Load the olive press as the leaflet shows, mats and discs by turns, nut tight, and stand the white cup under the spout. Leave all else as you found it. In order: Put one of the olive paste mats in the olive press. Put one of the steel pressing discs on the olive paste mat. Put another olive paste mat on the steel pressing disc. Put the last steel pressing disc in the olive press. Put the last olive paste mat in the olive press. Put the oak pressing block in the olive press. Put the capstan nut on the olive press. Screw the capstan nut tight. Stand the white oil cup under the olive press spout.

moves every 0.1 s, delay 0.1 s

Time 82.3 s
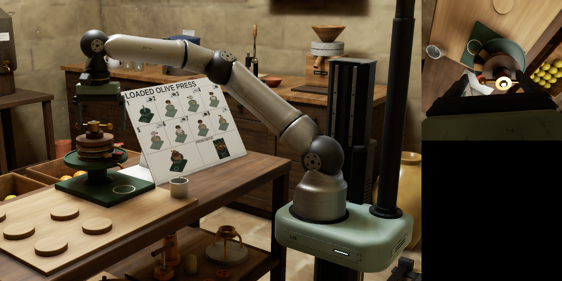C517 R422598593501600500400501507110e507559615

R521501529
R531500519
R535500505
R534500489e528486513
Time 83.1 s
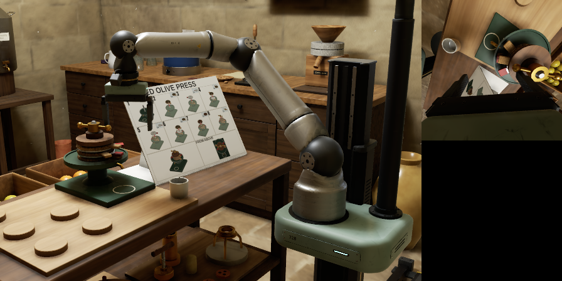C517 R441599592500600501400500507110e525551627

R475501475
R467501486
R465501499
R468501512
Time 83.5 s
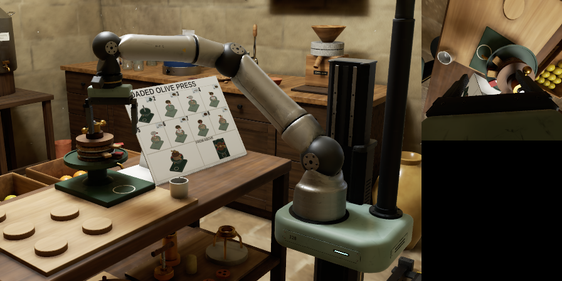C517 R429599584500600500400500508110e514554618

R478501528
R490501535
R501501534
R511501528
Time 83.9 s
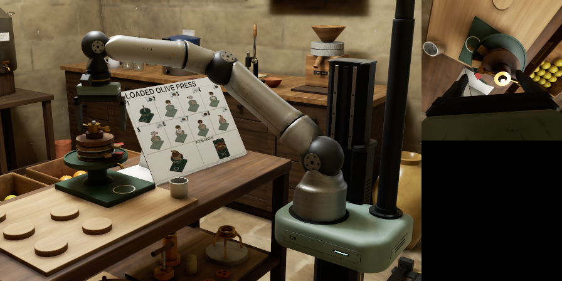C517 R422599596500600500400500507110e508559617

R515500520
R513500513
R502500502
R485500494
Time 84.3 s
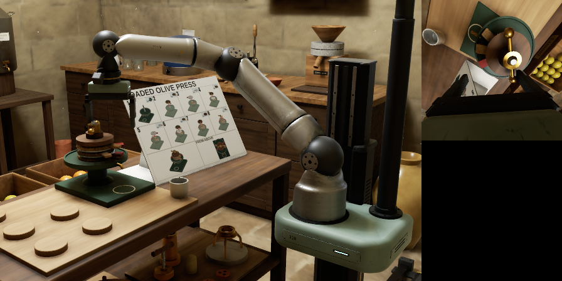C517 R428599603500600500400500507110e514557623

R475501487
R476500480
R483500481
R491500487
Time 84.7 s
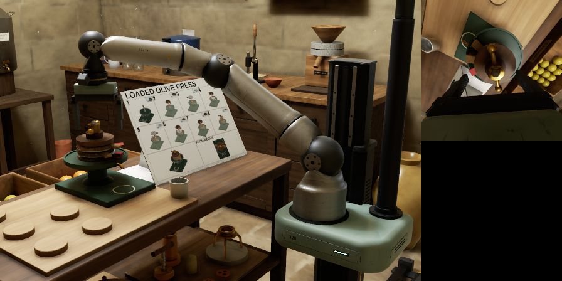C517 R418599597500600500400500507110e505561616

R497500494
R499500497
hold
hold
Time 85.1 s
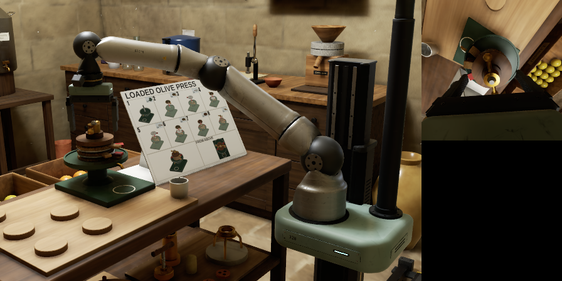C517 R417599594500600500400500507110e502562612

R500500500500500500460
R500500500500500500460
R500500500500500500460
R500500500500500500460
R500500500500500500460
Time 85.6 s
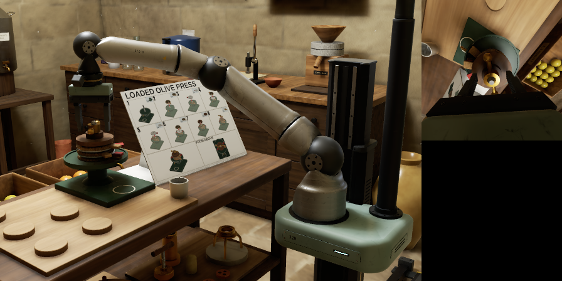C517 R417599594500600500400500507059e502562612

R500500500500500500467
hold
hold
R500500500500512500500
R500500500500534500500
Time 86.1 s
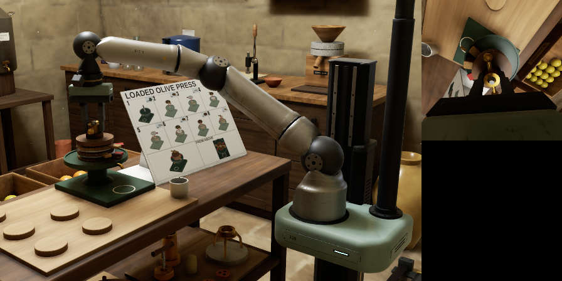C517 R417599594500600500400500510034e502562612

R500500500500548500500
R500500500500552500500
R500500500500553500500
R500500500500553500500
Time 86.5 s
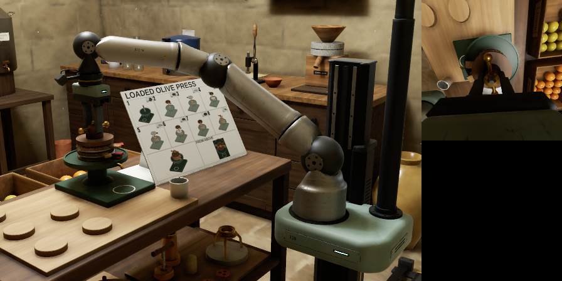C517 R417599594500600500431500573034e503560611

R501500500501541500500
R501500500501520500500
hold
hold
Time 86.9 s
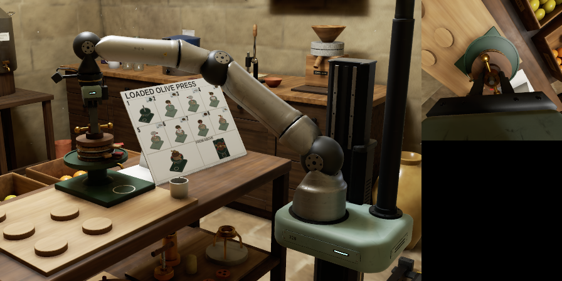C517 R417599594500600500473500596033e504558609

R501500500500521500500
R501500500500542500500
R500500499500548500500
R500500499500546500500
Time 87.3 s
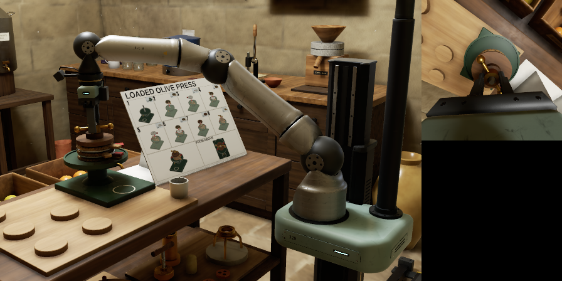C517 R417599594500600500512500599032e505557608

R500500499500529500500
R500500500500511500500
hold
hold
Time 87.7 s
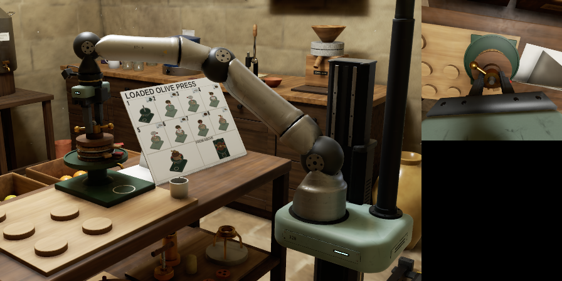C517 R417599594500600500545500589034e505555606

R500500499500507500500
R500500499500512500500
R500500500500511500500
hold
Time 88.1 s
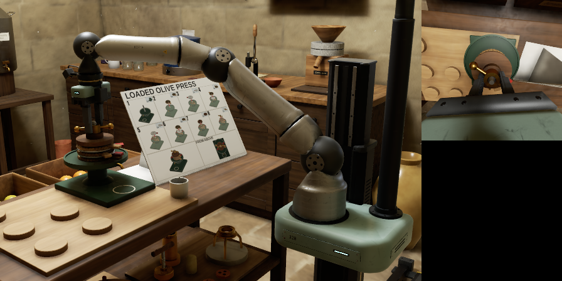C517 R417599594500600500550500587034e505555606

hold
R500500499500507500521
hold
hold
hold
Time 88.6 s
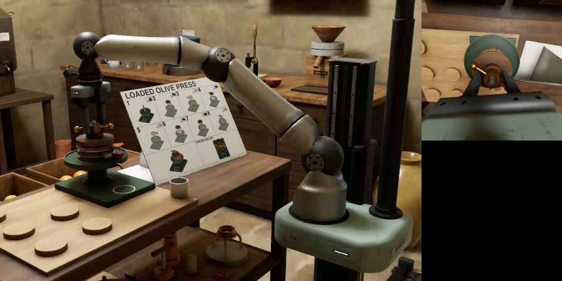C517 R417599594500600500552500585055e505555606

R500496501
R500490501
R507486498501500502521e508492503
R519485493503501504500e526477509
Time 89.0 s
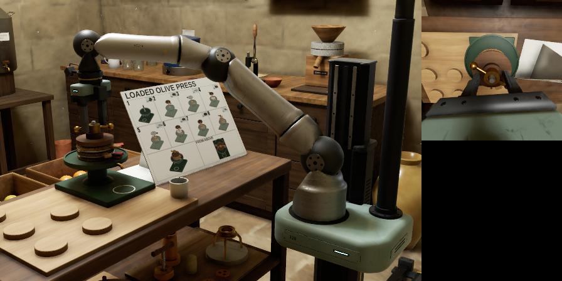C517 R417597594500600500555500583055e505555605

R532491489505502507500
R540503485506501509500
R545511484506501509500
R547514484506502509500
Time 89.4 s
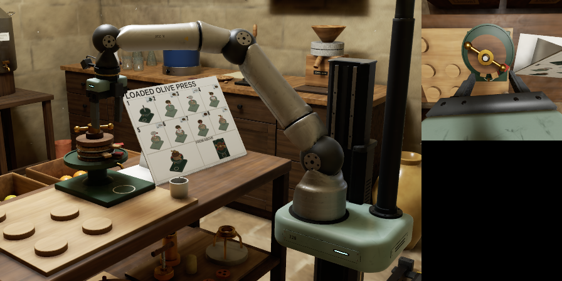C517 R429594589490599507556500583076e522541608

R547517484506502510500
R546519484506502510500
R543519485506502508500
R534516488505501506500
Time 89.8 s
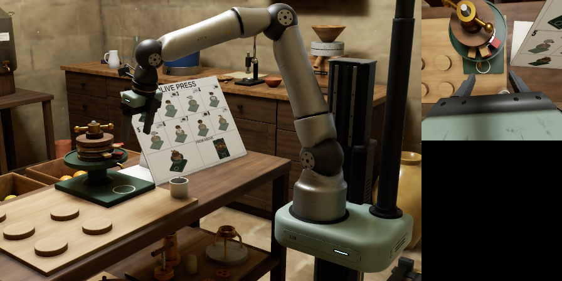C517 R449602582475595518559500581076e548525597

R528514490504501505500
R527516490504501505500
R532519488506501506500e539501426
R537520488507502508500e541506442
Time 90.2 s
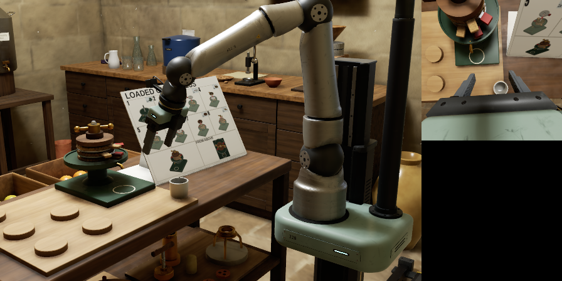C517 R463609577467591525561500580076e565519571

R535523489506502509500e536506464
R529527492506502509500e524505477
R517525496505501507500e508503487
R506518499503500504500e495501495
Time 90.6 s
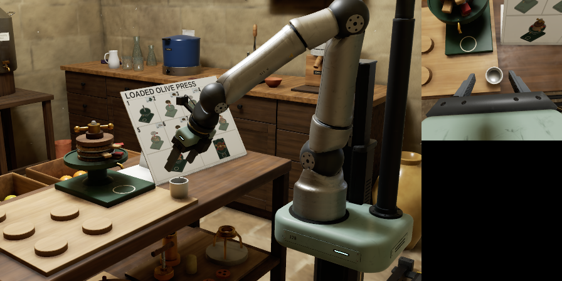C517 R477620572457583535563500578076e579522551

R500511501e493500500
Re496500501
hold
hold
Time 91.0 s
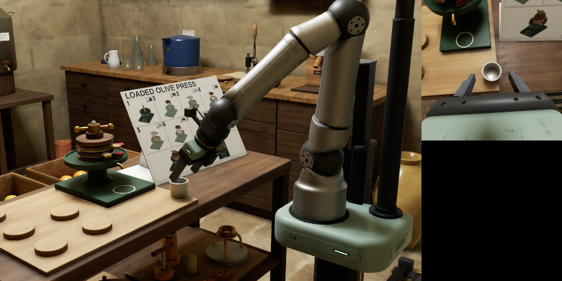C517 R479625572454580538563500578076e578522550

R498504501e495500502
R497508502e489499504
R495513504501501501500e483498505
R494517505e479501498
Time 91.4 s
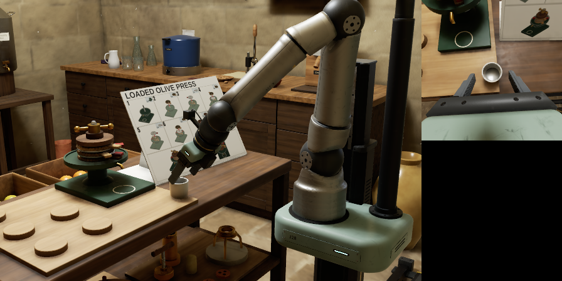C517 R478627572454580538563500577076e575522551

R493518505e480504486
R493518504e482507479
R495515503e486507481
R497510503e491505486
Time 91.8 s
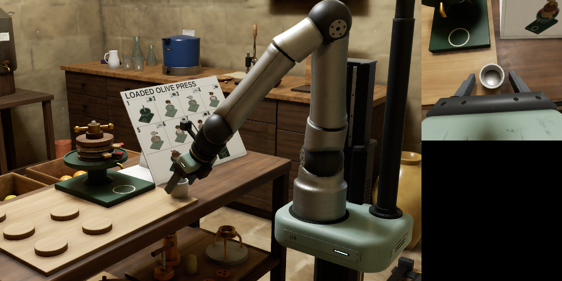C517 R475635575454580539564500577076e566523546

R499505501
hold
R500500500
R500500501500500500460
R500500500500500500460
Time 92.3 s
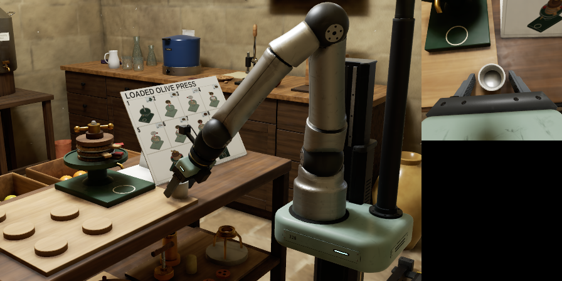C517 R475637575453580539564500577076e564525542

R500500500500500500460
hold
hold
R500500500500500500460
R500500500500500500490
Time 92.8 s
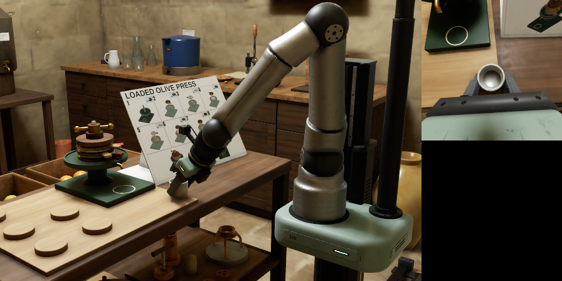C517 R475637575453580539564500577050e564525542

R500500500500500500490
R500498500500500500490
R500493500
R500486500
R498477499
